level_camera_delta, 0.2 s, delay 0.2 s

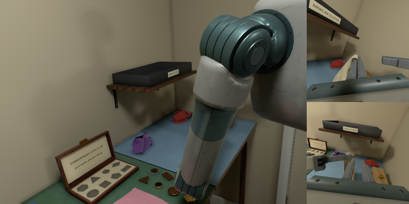R 354 281 1120, -82 36 44, 47 1 88, 26. L 259 325 1122, 6 4 100, 85 -52 -3, 2. Base. Camera 589, -2 30 95, 100 8 0

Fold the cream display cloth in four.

R536529507505493509500 L477471480499499463503 B500500500
